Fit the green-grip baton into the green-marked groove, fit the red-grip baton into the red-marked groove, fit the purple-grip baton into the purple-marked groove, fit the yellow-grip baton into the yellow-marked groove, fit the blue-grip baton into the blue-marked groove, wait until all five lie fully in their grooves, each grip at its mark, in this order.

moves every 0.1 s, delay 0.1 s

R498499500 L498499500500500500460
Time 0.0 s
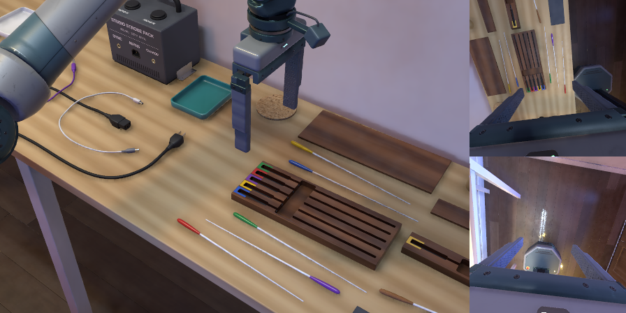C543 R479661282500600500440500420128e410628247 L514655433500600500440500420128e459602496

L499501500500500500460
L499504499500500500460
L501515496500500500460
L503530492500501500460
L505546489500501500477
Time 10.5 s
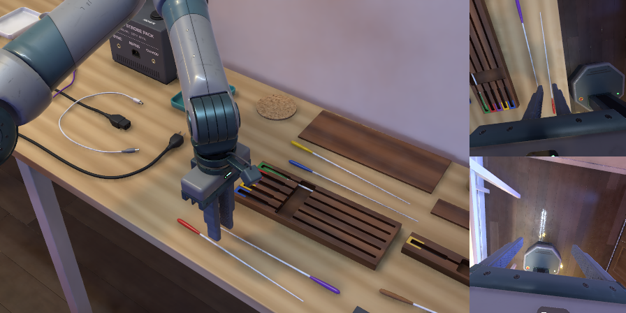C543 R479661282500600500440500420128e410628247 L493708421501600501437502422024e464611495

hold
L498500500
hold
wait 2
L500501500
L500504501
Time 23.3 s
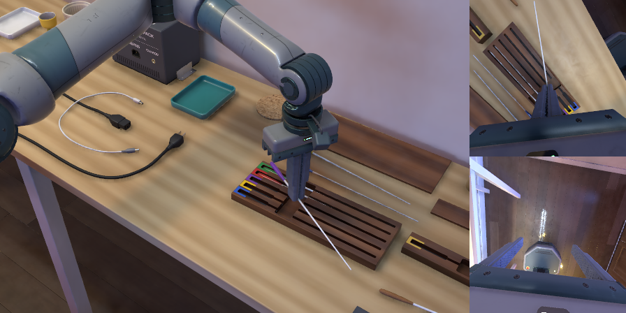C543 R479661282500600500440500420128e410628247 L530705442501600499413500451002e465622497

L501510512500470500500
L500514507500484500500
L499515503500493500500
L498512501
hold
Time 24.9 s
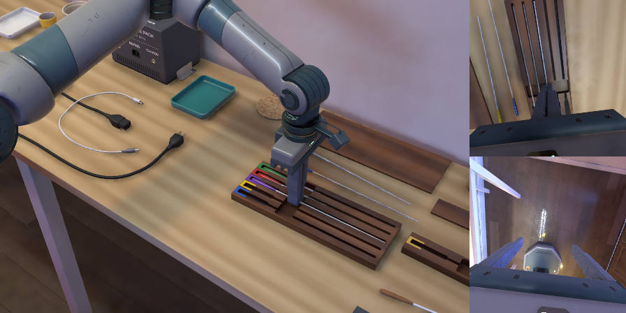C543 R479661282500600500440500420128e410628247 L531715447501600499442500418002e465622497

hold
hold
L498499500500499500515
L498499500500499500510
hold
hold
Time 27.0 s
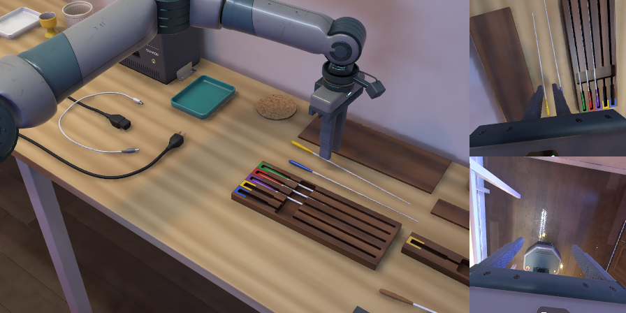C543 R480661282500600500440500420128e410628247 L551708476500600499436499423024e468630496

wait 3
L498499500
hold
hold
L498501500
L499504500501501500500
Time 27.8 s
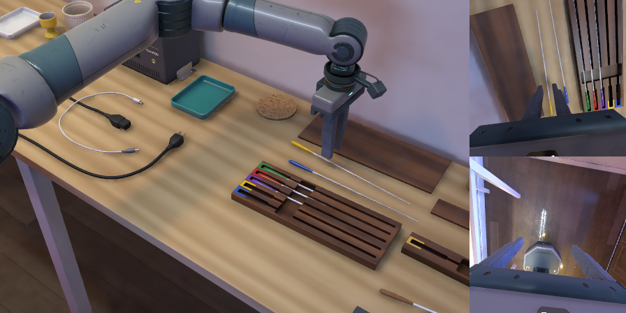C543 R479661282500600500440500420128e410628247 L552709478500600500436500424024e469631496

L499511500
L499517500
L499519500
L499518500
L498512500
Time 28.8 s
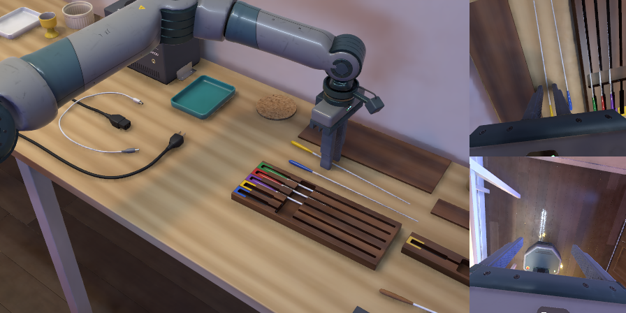C543 R479661282500600500440500420128e410628247 L552718479500600500435500424024e470634495

hold
hold
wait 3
L499494500
L499488500
L498477499
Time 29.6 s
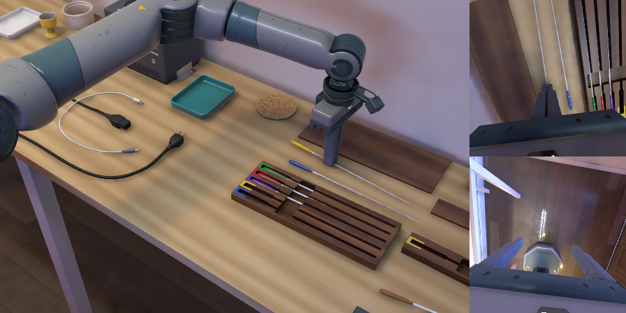C543 R479661282500600500440500420128e410628247 L552718479500600500435500424002e470634495

L496470496
L490472488500499500500
L483479478
L473488466499497500500
L466495456499497500500
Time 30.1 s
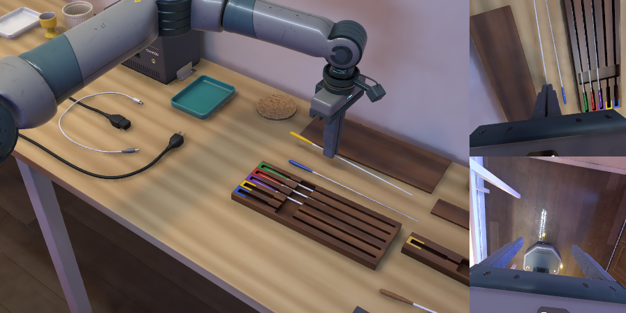C543 R479661282500600500440500420128e410628247 L551709476500600501435501424002e468629496

L461497450499496500500
L460499446499496500500
L460499446499495500500
L461499447499495501500
L466500455
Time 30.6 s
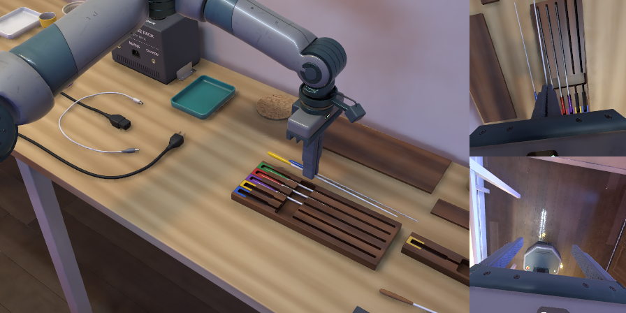C543 R479661282500600500440500420128e410628247 L539708459501600501439501421002e464620498

L473501464499497501500
L482505477
L490508487499499500500
L495508494
L497506498
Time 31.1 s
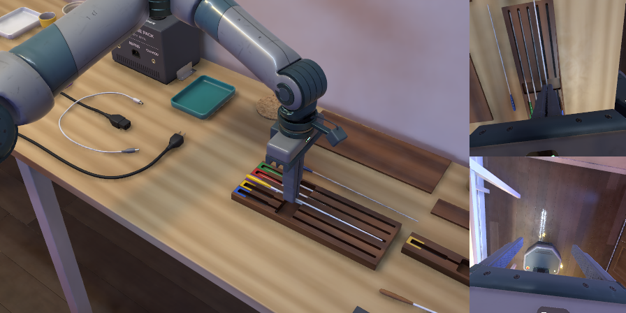C543 R479661282500600500440500420128e410628247 L528709444500600500443500418002e465621497

hold
hold
L499499500
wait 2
L499501500
L499503500
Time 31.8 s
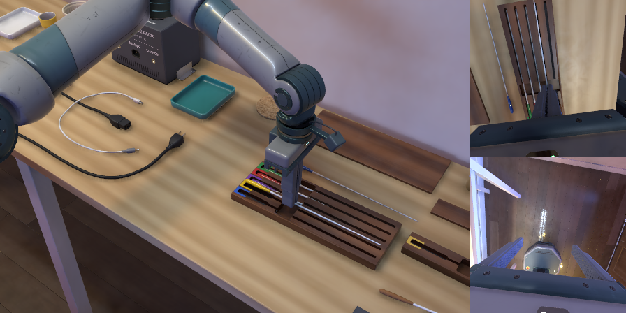C543 R479661282500600500440500420128e410628247 L527711443500600500443500418002e465621497

L499507500
L499510500
L498510500
L498508500
hold
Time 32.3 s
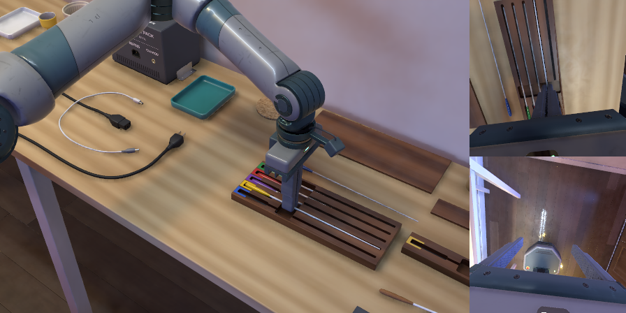C543 R479661282500600500440500420128e410628247 L528715443500600500443500418002e465622497

hold
hold
hold
L499499500500500500514
L499499500500500500510
hold
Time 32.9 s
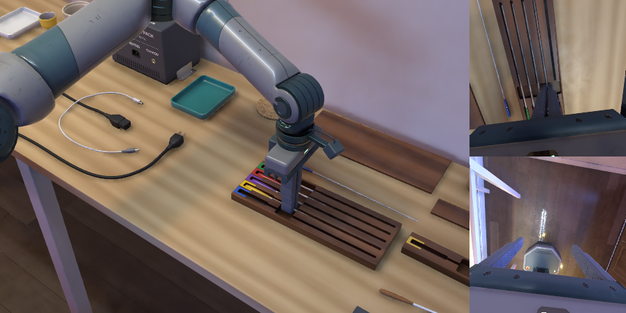C543 R479661282500600500440500420128e410628247 L527716443500600500443500418016e466623497

hold
L499496500
L499492500
L500485501
L502477503
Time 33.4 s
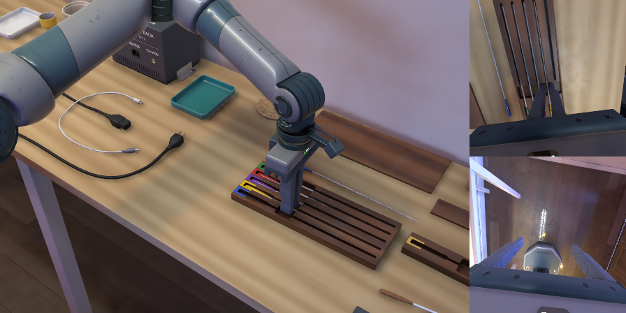C543 R479661282500600500440500420128e410628247 L528715443500600500443500418012e466623497

L508475509500500500512
L519479517
L530487527
L539494535
L543498539501501500500
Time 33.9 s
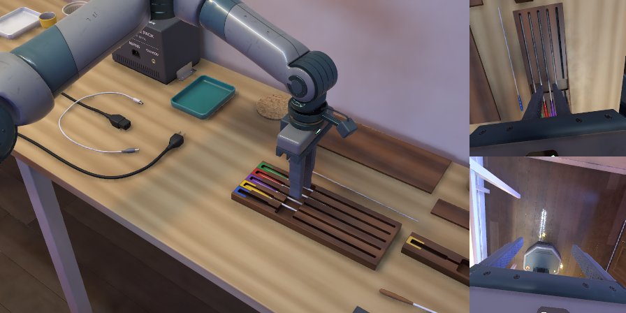C543 R479661282500600500440500420128e410628247 L534707449500600500443500418024e465622497

L544500540501501499500
L538502534
L528504526
L517505517
hold
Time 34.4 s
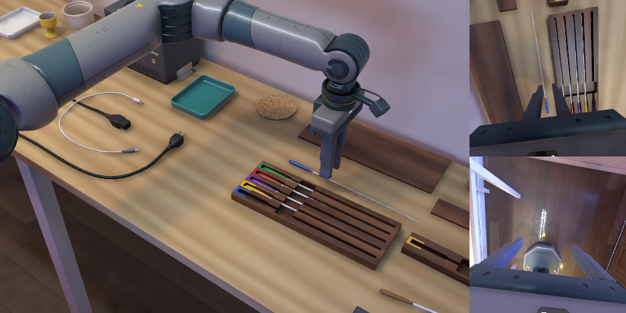C543 R480661282500600500440500420128e410628247 L550708462500600499442499419024e470633495

L502502504
hold
hold
hold
L498499500500500500500
hold
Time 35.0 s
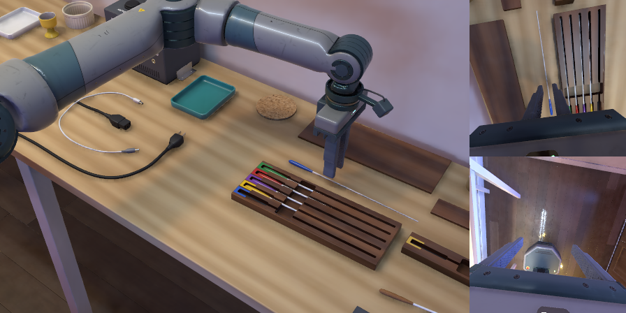C543 R479661282500600500440500420128e410628247 L551709464500600500442500419024e471636494

hold
L499500500
L499503501500501500500
L499510501
L499517501
L499520500
L499518500
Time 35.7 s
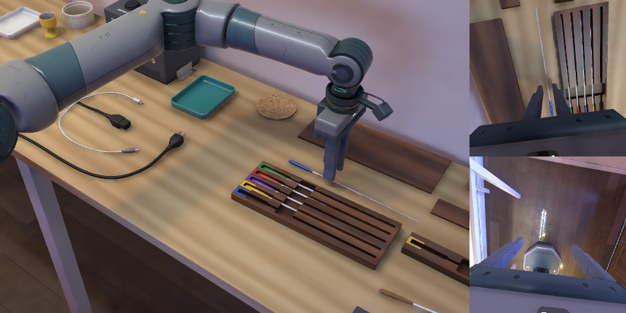C543 R479661282500600500440500420128e410628247 L551711464500600500441500419024e471637494

L498512500
L498507500
L498502500
hold
hold
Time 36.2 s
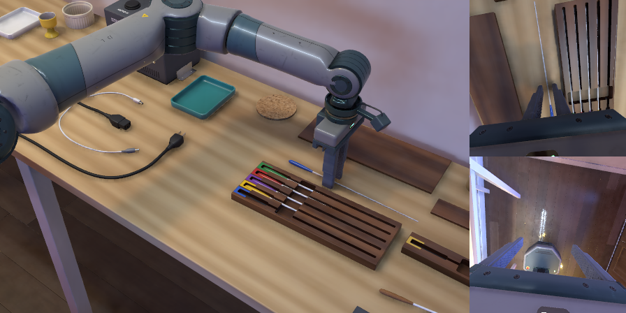C543 R479661282500600500440500420128e410628247 L552718464500600500441500419024e472639493

L498499500500500500476
hold
hold
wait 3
L498493500
L498487500
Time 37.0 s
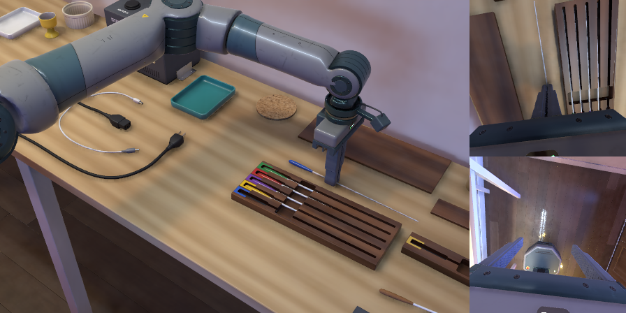C543 R479661282500600500440500420128e410628247 L552718464500600500441500419002e472639493

L498477499
L495470496499500501500
L486472489496500503500
L476479479492500505500
L463488468488499508500
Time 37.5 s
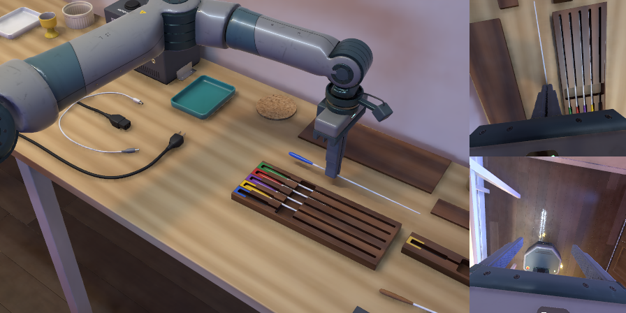C543 R479661282500600500440500420128e410628247 L551711463499600500441499419002e471636494

L454494458485499510500
L448497453483498512500
L446498451482498513500
L452500457484499511500
L462501465487499509500
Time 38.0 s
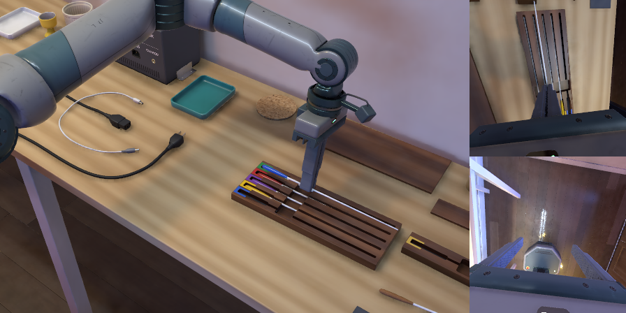C543 R479661282500600500440500420128e410628247 L534708448487597481444477421002e467626496

L475504478491499506500
L486507487
L493507495
L496506498
hold
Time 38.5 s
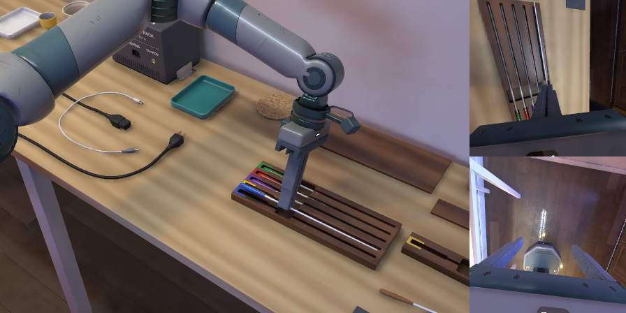C543 R479661282500600500440500420128e410628247 L525709439479593469447463424002e466624497

hold
hold
L499499500
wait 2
L499501500
L499503500
L499505500
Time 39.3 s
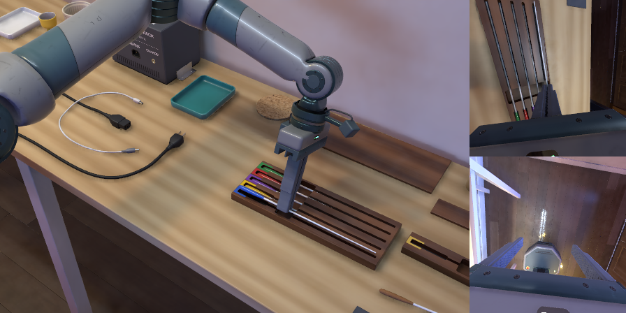C543 R479661282500600500440500420128e410628247 L524711438479593469447463424002e466624497

L499506500
L499506500
L499505500
L498503500
hold
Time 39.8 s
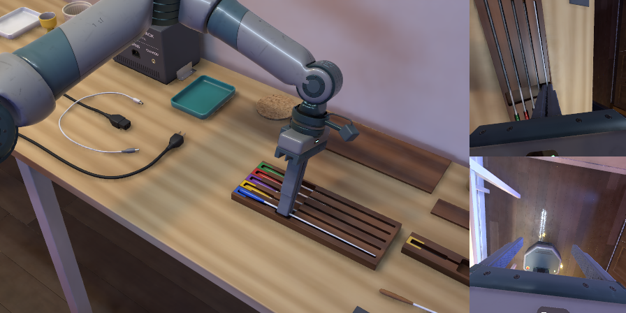C543 R479661282500600500440500420128e410628247 L525714438479593469447463424002e466625497

hold
hold
L499499500500501500514
L499499500500501500510
hold
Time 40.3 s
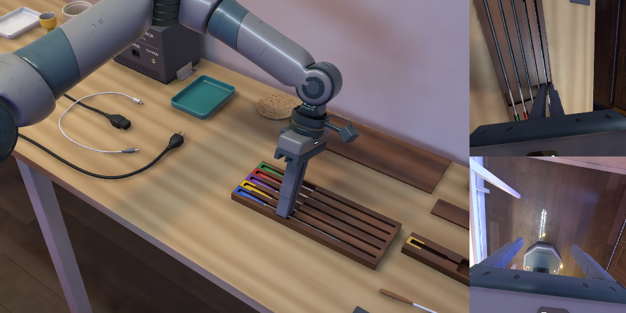C543 R479661282500600500440500420128e410628247 L524714438479593469447463424010e466625497

hold
L498498500
L498495500
L498491500
L499479500
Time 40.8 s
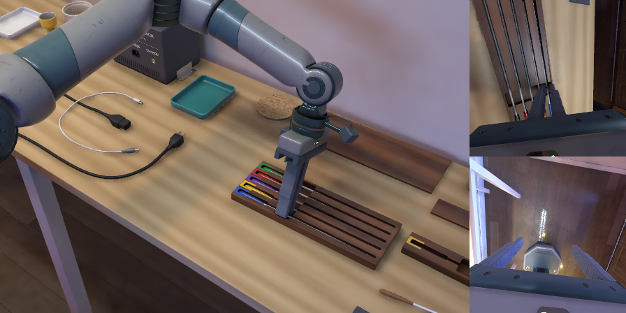C543 R479661282500600500440500420128e410628247 L524714438479593469447463424012e466625497

L499466499500500500540
L499452499500500499540
L498444500500500500540
L498443501500500500540
L498448500500500500540
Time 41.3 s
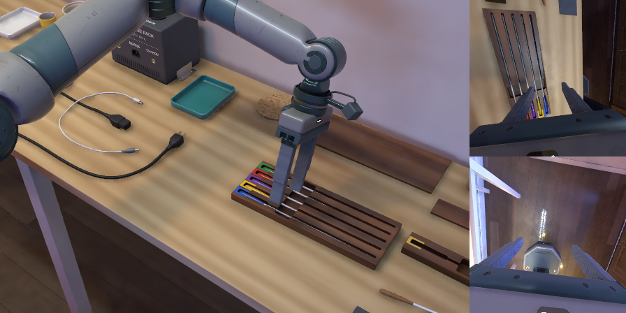C543 R479661282500600500440500420128e410628247 L524699438479593469447463424086e464621498

L498461500500500500535
L498474500
hold
hold
hold
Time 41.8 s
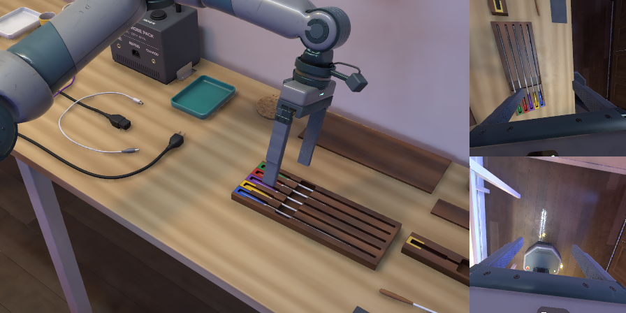C543 R479661282500600500440500420128e410628247 L524687438479593469447463424128e462617498

hold
hold
hold
hold
hold
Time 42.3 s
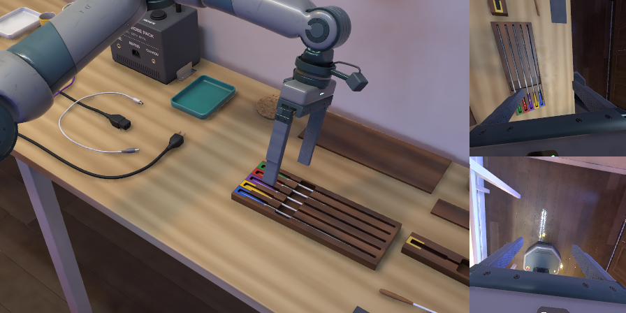C543 R479661282500600500440500420128e410628247 L524686438479593469447463424128e463617498

hold
hold
hold
hold
hold
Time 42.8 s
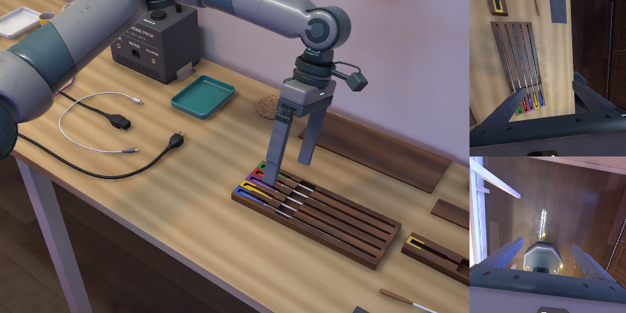C543 R479661282500600500440500420128e410628247 L524686438479593469447463424128e463617498

hold
hold
hold
hold
hold
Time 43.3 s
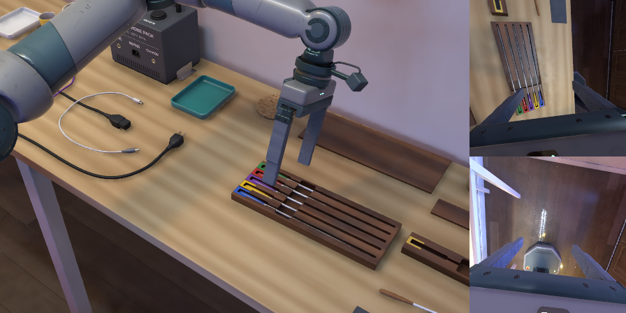C543 R479661282500600500440500420128e410628247 L524686438479593469447463424128e463617498

done
